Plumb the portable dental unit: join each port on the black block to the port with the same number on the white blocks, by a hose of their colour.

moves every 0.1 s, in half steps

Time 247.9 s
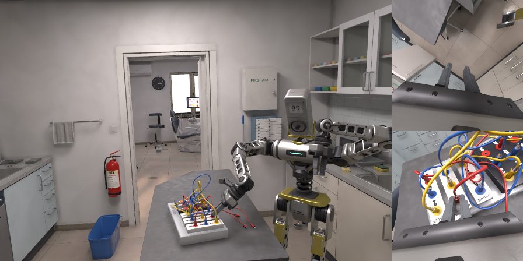C509 R514648564426567500501501600011e557588632 L631598545483597481589523539029e710561551

hold
R502548499502498492500
hold
hold
hold
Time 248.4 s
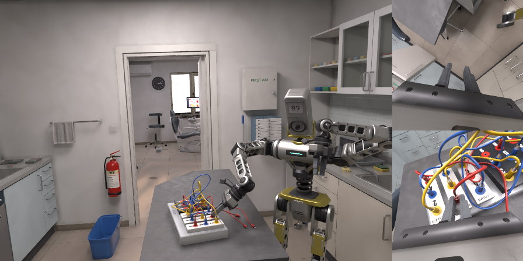C509 R514648564424565500501501600011e558588632 L631598545483597481589523539029e710561551

R499532498503498493500
R497518499502498496500
R497506499502498499500
R497496499501498502500
R496492498
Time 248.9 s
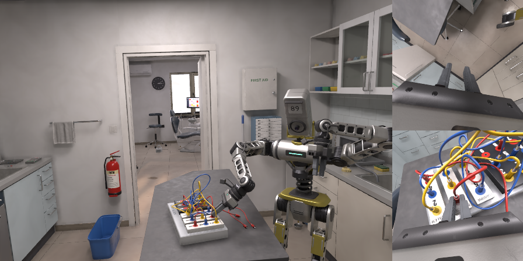C509 R514648564424565500500500600011e557587632 L630598544484597482589522539029e710561551

R496492498499500503500
hold
hold
R497492499499500503512
hold
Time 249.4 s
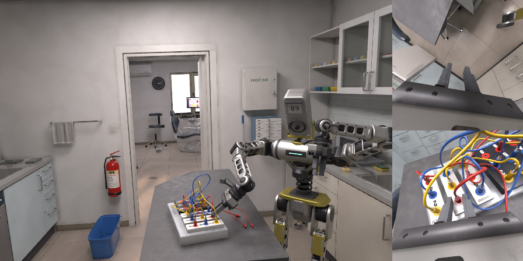C509 R513647564424565500500500600023e558587632 L630598544484597482589522539029e710561551

hold
hold
R502500499
R514484500
R532462500
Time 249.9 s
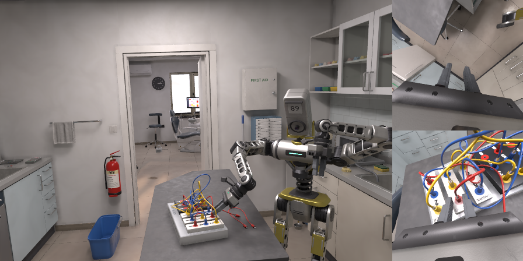C509 R516644564424565500500500600023e558586632 L630598544484597482589522539029e710561551

R547434502496504498500
R554418505489510495500
R545426513476524490500
R533446521463538481500
R523464523456548477500
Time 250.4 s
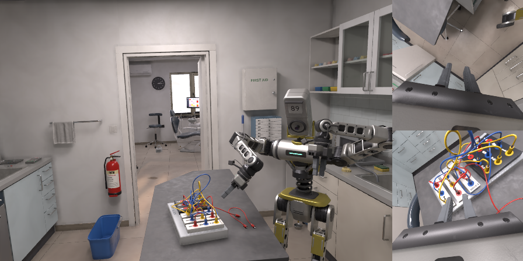C509 R527626568431572501523521595023e557574637 L630598544484597482589522539029e710561551

R518474524456554477503
R518484524457556476500
R518488524459558475500
R518492524463560474500
R518494524466562475500
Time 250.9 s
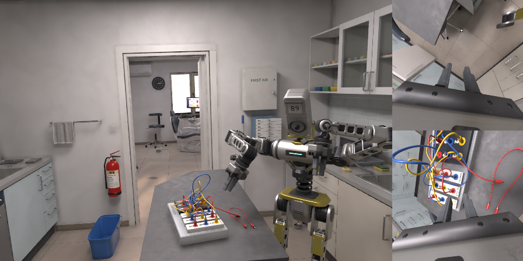C509 R533622574451587502574540554026e552571644 L630598544484597482589522539029e710561551

R520498523469564475500
R518500524473566475500e487496521
R518502524476568475500e486500519
R518502524479570476503e485506520
R518510524483570475500
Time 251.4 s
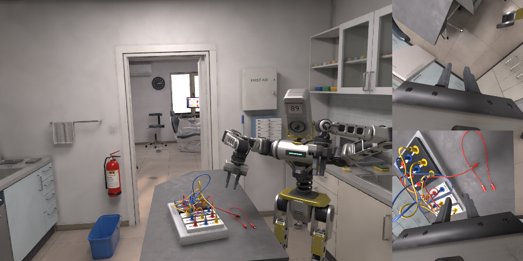C509 R538622581476597504596525488029e547572650 L630598544484597482589522539029e710561551

R518516524488570475500
R518524524490570475500
R518534524494568477500
R521550524497566481500
R520564523500562483500
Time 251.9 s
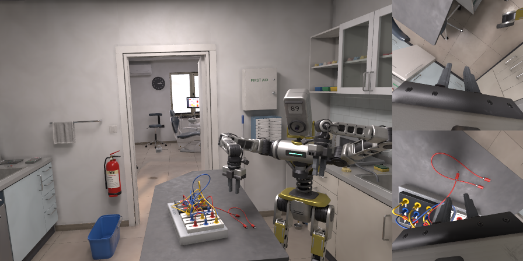C509 R543630587498600505575505434029e542578656 L630598544484597482589522539029e710561551

R517578522503554483500
R516586520503548486500
R514582517503538491500
R509572513504528492500
R506556508502516496500
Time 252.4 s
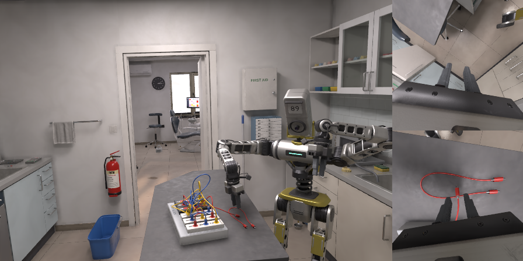C509 R547654592513599506541500409029e538588660 L630598544484597482589522539029e710561551

R502538503501508497500e499510498
R501520502
hold
hold
hold
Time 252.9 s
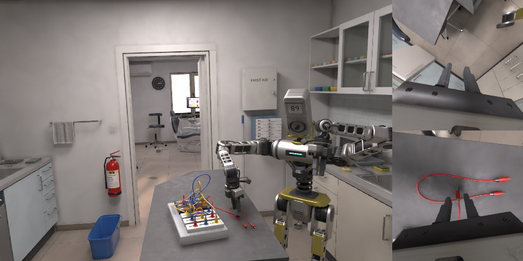C509 R547657592514599506539500408029e538590660 L630598544484597482589522539029e710561551

R500510500505506489500
R497520499508510480500
R497526499507508481500
R500526500505506489500
R500522500502502496500
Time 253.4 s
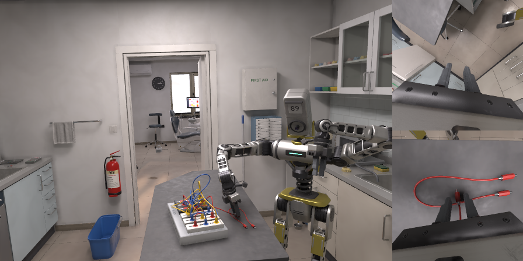C509 R547663592526596510533500406029e539595658 L630598544484597482589522539029e710561551

R500514500
hold
R500502500
hold
R500500500500500500471
hold
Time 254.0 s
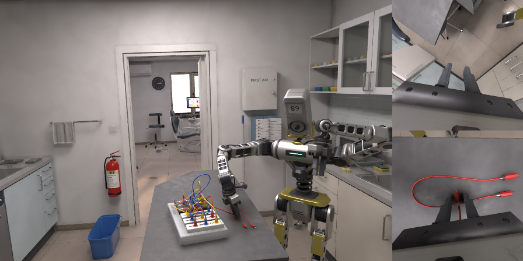C509 R547665592526596510534500406017e539596657 L630598544484597482589522539029e710561551

hold
hold
hold
hold
R500476500
R498450501
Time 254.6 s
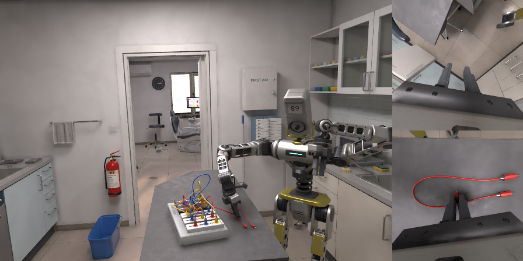C509 R547663592526596510534500406009e539595658 L630598544484597482589522539029e710561551

R492420503498498501500
R482398505494496502500
R470386508491494501500
R460386512491492501500
R454390514489488502500
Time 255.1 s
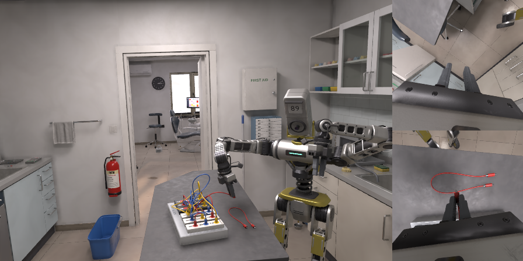C509 R541635594525597505538495408009e538583663 L630598544484597482589522539029e710561551

R449394517486486505500
R442404517480482506500
R436418519473478511500
R428438522468474514500
R425456524463470517500
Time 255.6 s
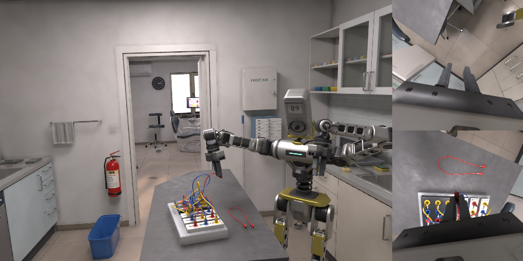C509 R524611600518598488556480420009e537576672 L630598544484597482589522539029e710561551

R424474523461466521500
R425488521460466527500
R425500521462466530500e492520570
R425508524464466532500
R424518523465468533500
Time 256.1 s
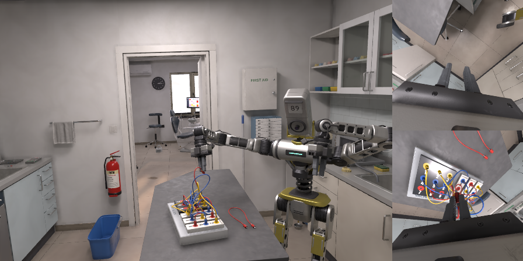C509 R503608606503590456584474452009e534581690 L630598544484597482589522539029e710560551

R422530524467472534500
R425546524474476532500
R428562522477478530500
R434578520482482527500
R442588517487486521500
